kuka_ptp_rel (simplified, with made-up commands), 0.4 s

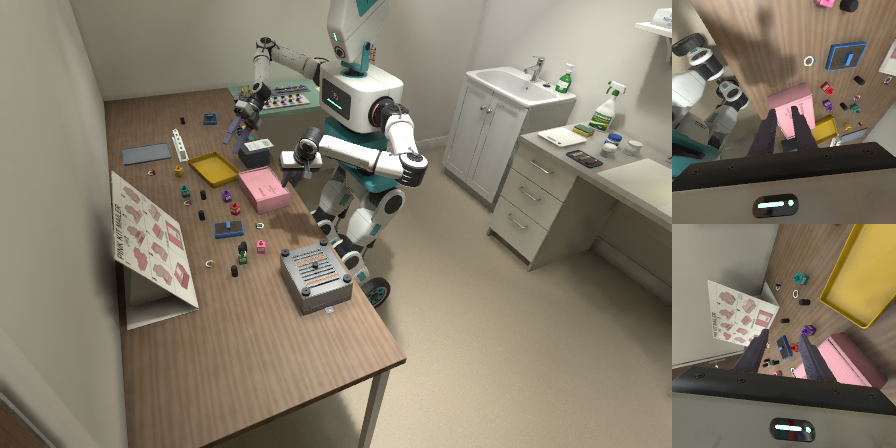R joints 112 62 -122 131 -143 37 -18, 522 -148 191, 71 41 -57, -53 -22 -82, 56. L joints 86 64 -79 114 -72 72 -54, 427 171 180, 6 -50 -86, 97 -16 17, 27. Torso joints 308. Base. Camera 918 1213 953, -43 -64 -64, -85 52 5

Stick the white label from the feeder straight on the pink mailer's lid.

R: PTP_REL {A1 0.07, A2 0.18, A3 0.04, A4 0.28, A5 -0.07, A6 0.15, A7 0.02}
L: PTP_REL {A1 0.06, A2 0.16, A3 0.05, A4 0.30, A5 -0.01, A6 -0.02, A7 0.14}
SET_base({forward -25.7, left 0.7, turn_left -3.77})
